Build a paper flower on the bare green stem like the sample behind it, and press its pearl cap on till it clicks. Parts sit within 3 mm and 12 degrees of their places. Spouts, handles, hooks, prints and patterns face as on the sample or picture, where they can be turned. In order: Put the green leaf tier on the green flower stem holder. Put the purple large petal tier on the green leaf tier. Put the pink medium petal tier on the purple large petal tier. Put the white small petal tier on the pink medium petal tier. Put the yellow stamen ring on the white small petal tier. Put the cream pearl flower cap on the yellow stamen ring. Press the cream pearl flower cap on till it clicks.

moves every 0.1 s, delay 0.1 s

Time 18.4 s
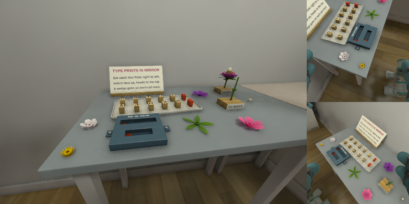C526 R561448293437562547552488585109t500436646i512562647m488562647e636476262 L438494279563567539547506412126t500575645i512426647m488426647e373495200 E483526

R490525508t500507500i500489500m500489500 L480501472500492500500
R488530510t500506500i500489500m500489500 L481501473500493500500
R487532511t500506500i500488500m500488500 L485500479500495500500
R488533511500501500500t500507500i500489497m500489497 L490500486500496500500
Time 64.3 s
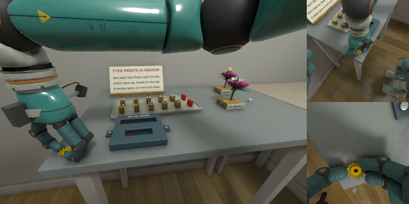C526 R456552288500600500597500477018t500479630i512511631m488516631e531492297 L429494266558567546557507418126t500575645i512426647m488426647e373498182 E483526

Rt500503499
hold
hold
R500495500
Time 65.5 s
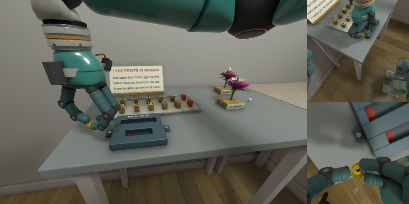C526 R476537296499600500596501472013t500482629i512509630m488515631e553484305 L429494266558567546557507418126t500575645i512426647m488426647e373498182 E483526

R548486521500505499500
R547488520500504500500
R547488520500504500500
R548489521500505499500
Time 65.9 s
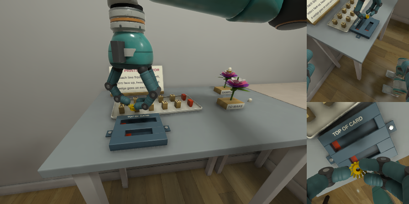C526 R497531305499600500594501466013t500482630i512509630m488515631e574480305 L429494266558567546557507418126t500575645i512426647m488426647e373498182 E483526

R548489522500505499500
R547490521499505499500
R548490521500505500500
R548491521500504500500
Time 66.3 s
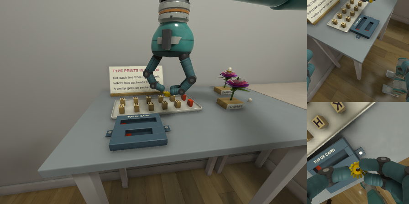C526 R518526314500600500591500459013t500482630i512509630m488515631e594475301 L429494266558567546557507418126t500575645i512426647m488426647e373498182 E483526

R548491521500504499500
R548491521500505499500
R548492521500505499500
R548493521500504500500
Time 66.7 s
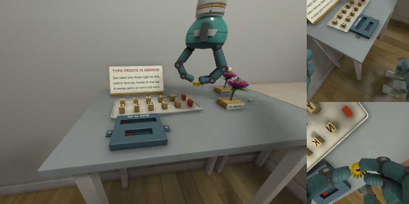C526 R539522323500600500588500453013t500482630i512509630m488515631e609470293 L429494266558567546557507418126t500575645i512426647m488426647e373498182 E483526

R548493522500503500500
R549493522500503499500
R548495521501503499500
R545497520501503500500
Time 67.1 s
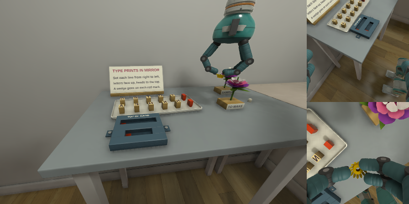C526 R560519332500600500586500448013t500482630i512509630m488515631e619465284 L429494266558567546557507418126t500575645i512426647m488426647e373498182 E483526

R541498518
R531500514
R521501510
R510501505
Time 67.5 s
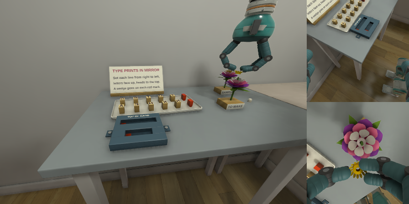C526 R576519339500600500585500447013t500482630i512509630m488515631e623463280 L429494266558567546557507418126t500575645i512426647m488426647e373498182 E483526

hold
hold
hold
hold
R503500505
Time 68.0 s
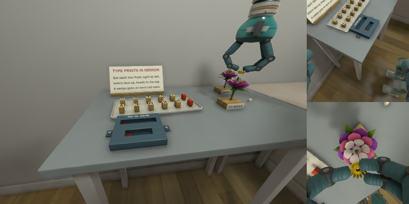C526 R578519340500600500585500447013t500482630i512509630m488515631e623463280 L429494266558567546557507418126t500575645i512426647m488426647e373498182 E483526

R505501509
R505504509500501500500
R503507506
R501507502
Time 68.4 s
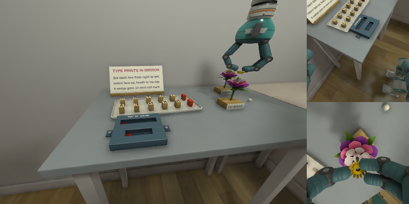C526 R580520343500600500584500446013t500482630i512509630m488515631e622464281 L429494266558567546557507418126t500575645i512426647m488426647e373498182 E483526

R500506500
R500505500
R500505500
R500505500
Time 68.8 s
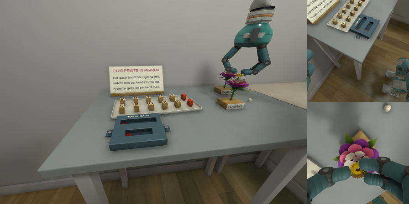C526 R580523343500600500584500446013t500482630i512509630m488515631e622465281 L429494266558567546557507418126t500575645i512426647m488426647e373498182 E483526

R500505500
R500507500
R500508500
R500505500
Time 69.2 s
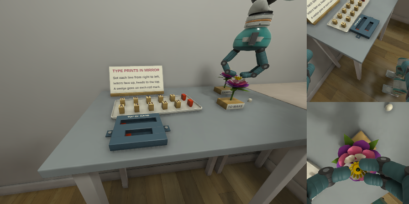C526 R580526343500600500584500446013t500482630i512509630m488515631e622466281 L429494266558567546557507418126t500575645i512426647m488426647e373498182 E483526

hold
hold
hold
Rm500498499
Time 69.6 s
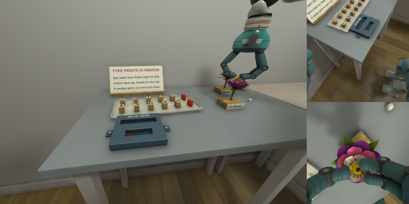C526 R580526343500600500584500446013t500482630i512509630m488515631e622466281 L429494266558567546557507418126t500575645i512426647m488426647e373498182 E483526

Rt500501500m500499500
Rt500499500i500501500m500501500
Rt500497500i500503500m500503500
Rt500496500i500504500m500504500
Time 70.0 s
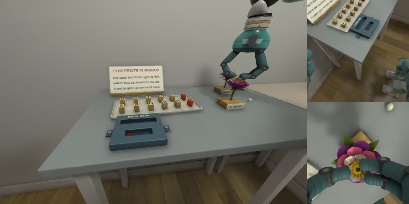C526 R580526343500600500584500446015t500481630i512510630m488516631e622466281 L429494266558567546557507418126t500575645i512426647m488426647e373498182 E483526

Rt500492500i500513500m500509500
Rt500494500m500507500
Rt500497500i500510501
hold
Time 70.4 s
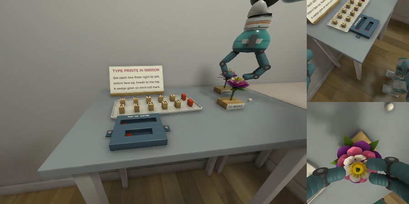C526 R580526343500600500584500446031t500475630i512522630m488523631e622466281 L429494266558567546557507418126t500575645i512426647m488426647e373498182 E483526

hold
hold
hold
hold
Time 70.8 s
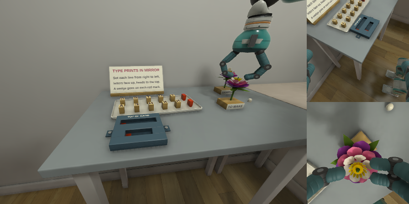C526 R580526343500600500584500446032t500475630i512523631m488524631e622466281 L429494266558567546557507418126t500575645i512426647m488426647e373498182 E483526

R500498500
R500495500
R500494500
R500494500
R500491500
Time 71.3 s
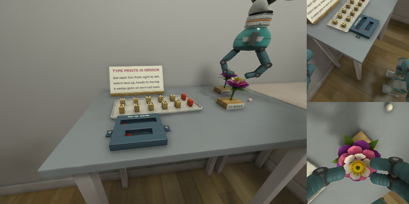C526 R580524343500600500584500446032t500475630i512523631m488524631e622466281 L429494266558567546557507418126t500575645i512426647m488426647e373498182 E483526

R503487501t500507500i500495500m500495500
R510484503500499500500
R520486506500497500500i500495500m500495500
R533497511500496500500i500495500m500495500
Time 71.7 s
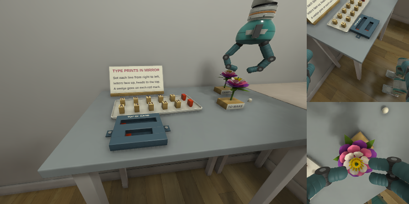C526 R583518344500600500585500447023t500480630i512520631m488520631e623463280 L429494266558567546557507418126t500575645i512426647m488426647e373498182 E483526

R542511514500496500500t500502500m500496500
R543525514500495500500
R538534512500495500500t500500499i500498499m500498499
R527541509500496500500t500502498i500496499m500497499
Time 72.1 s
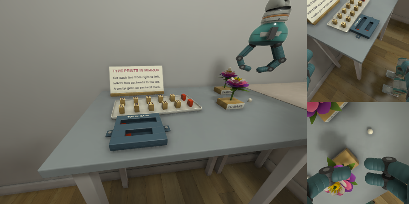C526 R600525349500600500588500453017t500483630i512516631m488516631e624466279 L429494266558567546557507418126t500575645i512426647m488426647e373498182 E483526

R516542505501497499500t500500499i500499499m500499499
R507534502501498499500t500502499i500498499m500498499
R503522500t500500501i500502501m500501501
R501510500m500501501
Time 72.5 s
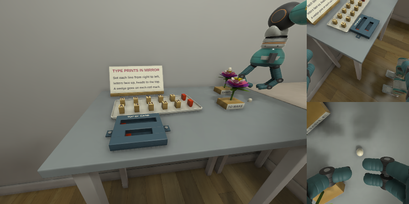C526 R606540351500600500590500457014t500484628i512514630m488514630e624472279 L429494266558567546557507418126t500575645i512426647m488426647e373498182 E483526

R500503500500500500500
hold
hold
R500508499
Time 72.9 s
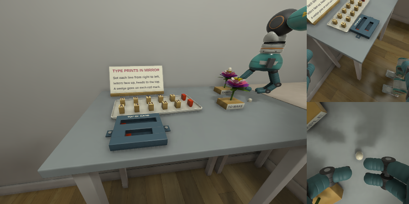C526 R606542351500600500590500457015t500483629i512516631m488515631e624472279 L429494266558567546557507418126t500575645i512426647m488426647e373498182 E483526

R501516498
R502521498
R501519500
R500516500
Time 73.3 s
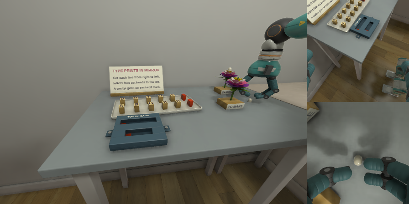C526 R607550351500600500590500457015t500483629i512516631m488515631e624475280 L429494266558567546557507418126t500575645i512426647m488426647e373498182 E483526

R499511500
R500505500
hold
hold
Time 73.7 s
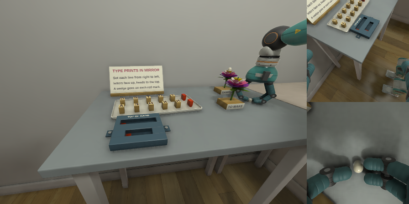C526 R607553351500600500590500457015t500483629i512516631m488515631e623477280 L429494266558567546557507418126t500575645i512426647m488426647e373498182 E483526

R500500500t500504500i500495500m500496500
Rt500505500m500495500
Rt500505500i500495500m500495500
Rt500504500i500494500m500495500
Rt500498500i500499499m500495500
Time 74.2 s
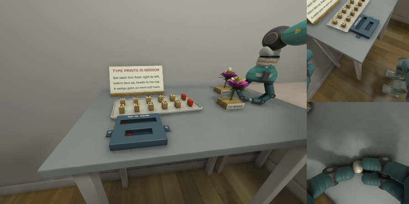C526 R607553351500600500590500457007t500487630i512512631m488511631e623477280 L429494266558567546557507418126t500575645i512426647m488426647e373498182 E483526

Rm500495500
Rt500500499i500498498m500500499
Rt500504498i500497499m500500499
Rm500500499
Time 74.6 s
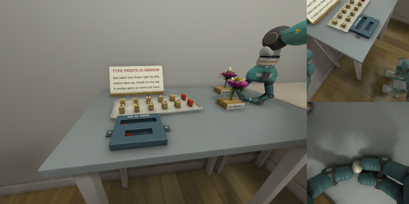C526 R607553351500600500590500457006t500486630i512511631m488507630e623477280 L429494266558567546557507418126t500575645i512426647m488426647e373498182 E483526

Ri500497499
hold
hold
R500495500
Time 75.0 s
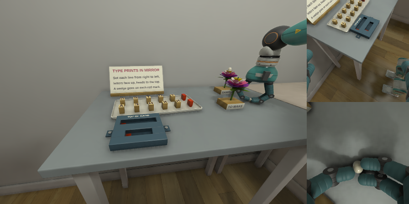C526 R607553351500600500590500457005t500488629i512511631m488507630e623477280 L429494266558567546557507418126t500575645i512426647m488426647e373498182 E483526

R500488500
R500478504
R500470507
R500461512
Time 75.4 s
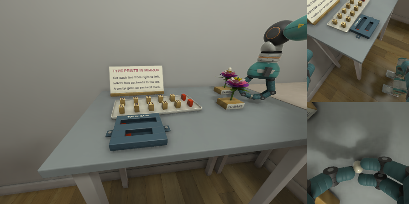C526 R607546352500600500590500457005t500488629i512512631m488507630e623473280 L429494266558567546557507418126t500575645i512426647m488426647e373498182 E483526

R501454515
R502450516
R503450514
R503452510500499500500
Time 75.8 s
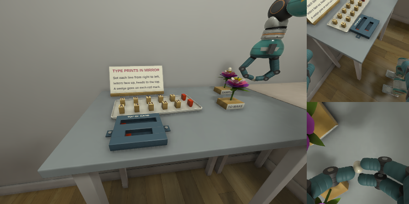C526 R607525358500600500590500457005t500488629i512512631m488507630e619467285 L429494266558567546557507418126t500575645i512426647m488426647e373498182 E483526

R501456506
R496469496
R490484486
R480499477
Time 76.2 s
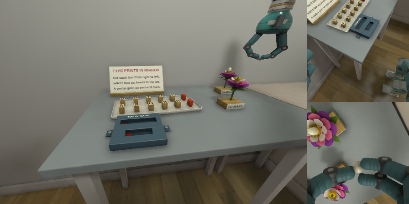C526 R606509358500600500590500457005t500488629i512512631m488507630e619462284 L429494266558567546557507418126t500575645i512426647m488426647e373498182 E483526

R471510472500499500500
R463516470e513496486
R460518471499499500500e507497492
R460517475
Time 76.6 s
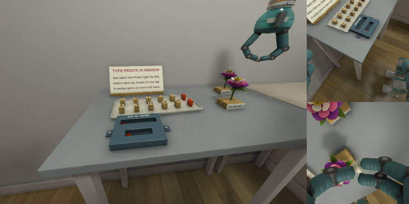C526 R593514347501600501591500458005t500488629i512512631m488507630e624461278 L429494266558567546557507418126t500575645i512426647m488426647e373498182 E483526

R463514480
R470511485
R480506491
R490503496
